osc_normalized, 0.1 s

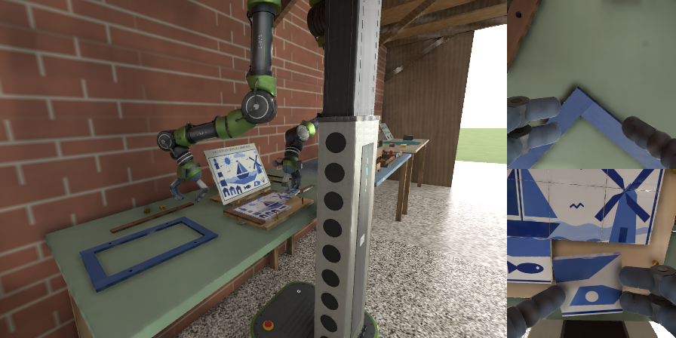R 99 23 67, 0 -5 -100, 16 -99 5, 42, tips 0 -29 129, 12 30 131, -12 30 131. L 340 355 72, 10 5 -99, -85 -51 -11, 48, tips 0 33 129, 12 -32 131, -12 -32 130. Base. Camera -388 800 358, 65 -73 -21, -75 -66 -3

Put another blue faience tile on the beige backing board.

[-0.005, 0.011, -0.033, 0.010, 0.002, -0.046, 0.56, 0.000, 0.000, 0.000, 0.000, 0.000, 0.000, 0.000, 0.000, 0.000, 0.000, 0.000, 0.000, 0.000, 0.000, 0.000, 0.24, 0.000, 0.000, 0.000, 0.000, 0.000, 0.000, 0.000, 0.000, 0.000, 0.000, 0.000, 0.000]
